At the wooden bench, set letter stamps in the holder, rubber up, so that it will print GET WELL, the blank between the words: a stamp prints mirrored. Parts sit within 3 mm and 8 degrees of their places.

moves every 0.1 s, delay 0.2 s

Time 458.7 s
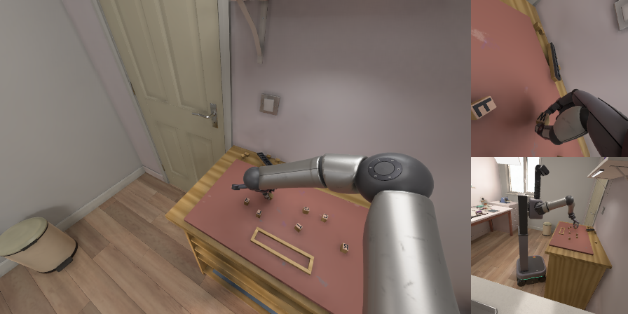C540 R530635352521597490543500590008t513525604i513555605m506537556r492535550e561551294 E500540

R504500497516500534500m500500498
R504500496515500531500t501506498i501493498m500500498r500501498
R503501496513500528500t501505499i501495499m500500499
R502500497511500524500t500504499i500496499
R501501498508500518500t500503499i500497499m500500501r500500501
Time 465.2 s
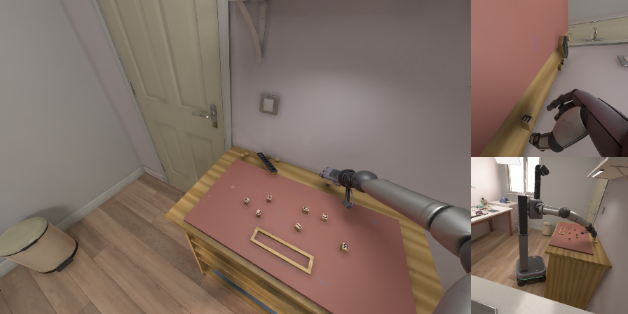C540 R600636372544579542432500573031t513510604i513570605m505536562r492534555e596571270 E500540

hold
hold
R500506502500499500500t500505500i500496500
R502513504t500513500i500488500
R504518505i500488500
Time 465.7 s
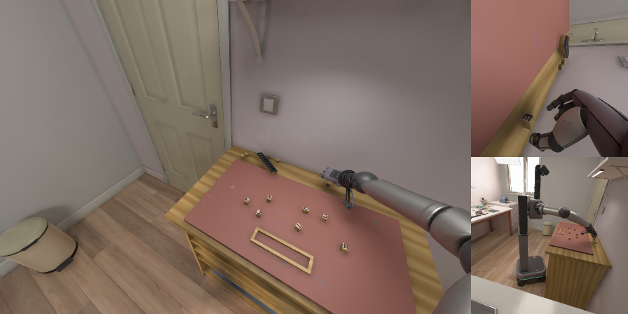C540 R600637372545579542432500573031t513510604i513570605m505536562r492534555e596570270 E500540

R505519505500499500500t500511500i500488500
R504515504t500499500i500499500
R503511502500499500500t500504499i500495499m500500498r500500499
R501506501t500503500i500496500m499500500r500500501
Rt500503500i500496500m500500501r500500501
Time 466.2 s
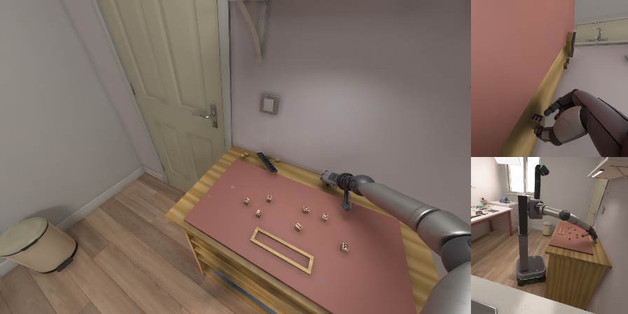C540 R602643374544579543431500572011t513522604i513556605m505536562r492534555e595577272 E500540

Rt500502501i500498501m500500501
Rt500501500i500499500r500500499
Rt500506499i500494498m500500498r500500498
Rt500502499i500497499m500501500r500500499
Rt501505499i501494499m500500499r500500499
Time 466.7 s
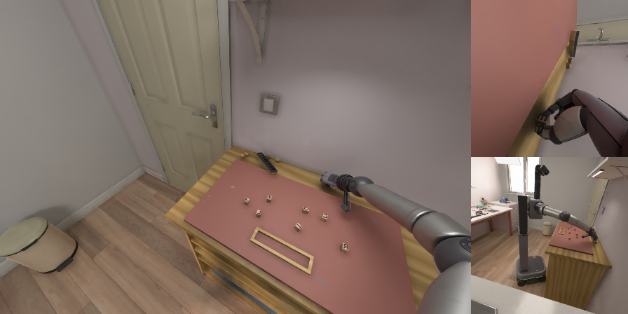C540 R602645374544579543430500572007t513525605i513553606m505536562r492534556e594579273 E500540

Rt501507498i501493498m500500497r500500497
Rm500500497
Ri501494498m500500497
Rm500500497r500500498
Rr500500498
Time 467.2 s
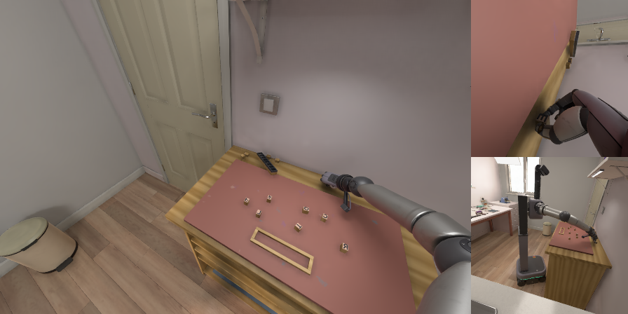C540 R602645374544579543430500572005t513526604i513550605m505537559r492534552e594579273 E500540

Rm500500497r500500498
R499498499
hold
Rm500500498r500501499
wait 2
R499494499
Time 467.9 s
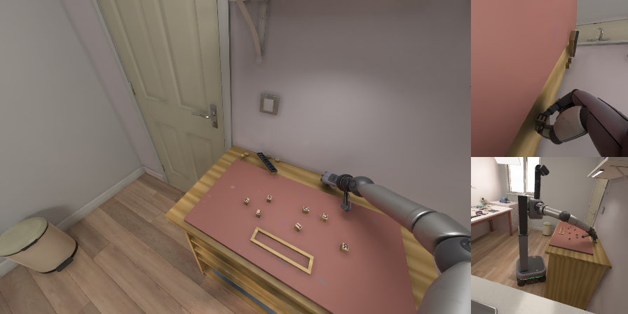C540 R602645374544579543430500572005t513526604i513551605m505537554r492535549e595579273 E500540

R499489499
R499481499
R499475499
R499471499
R498470498499501501500
R497471493497502503500
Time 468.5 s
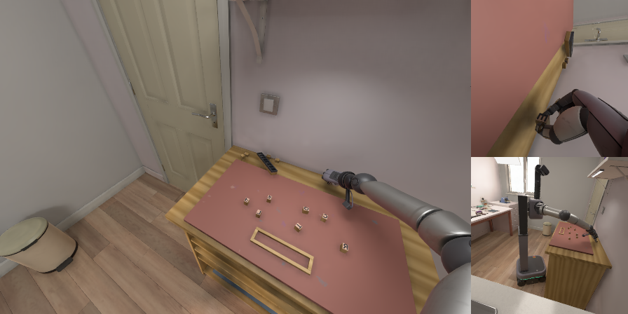C540 R602640374544579543430500572005t513526604i513551605m505537554r492535549e595576272 E500540

R496473487494504506500
R495480480490506510500
R495486474488508514500e508495484
R494492469486509517500e509500482
R494496464484511520500
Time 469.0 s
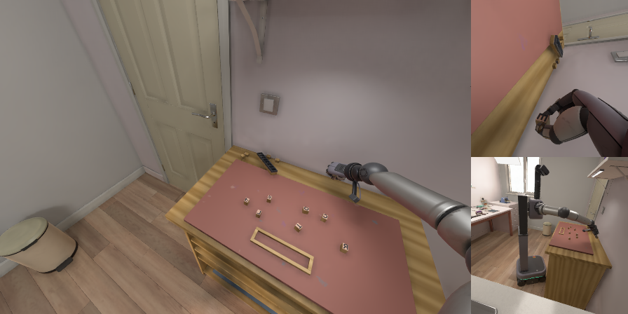C540 R602629371541584537433500574005t513526604i513551605m505537554r492535549e597570268 E500540

R493497460483512523500
R493498458483513525500
R493498456483513526500
R493498455484513527500
R493499455485513527500
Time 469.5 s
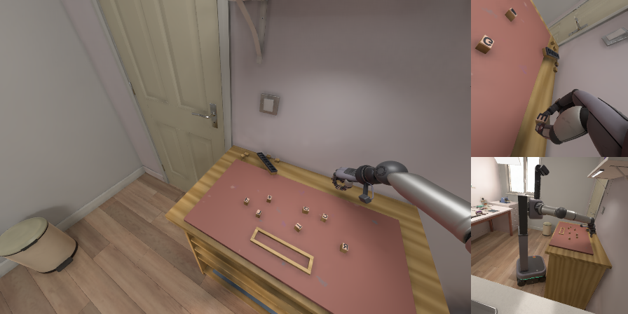C540 R598628355517598512446499584005t513526604i513551605m505537554r492535549e601570259 E500540

R493500456487513527500
R494504458488512527500
R494507461490511526500
R495512465492510523500
R495514469493509520500
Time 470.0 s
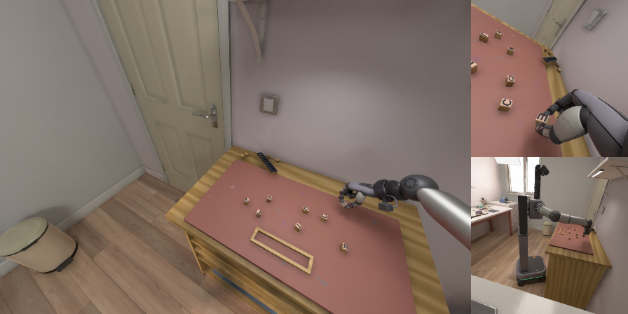C540 R595628336478597492463500593005t513526604i513551605m505537554r492535549e605576246 E500540

R496514476495507515500
R497512483497505511500
R498508490498503506500
hold
hold
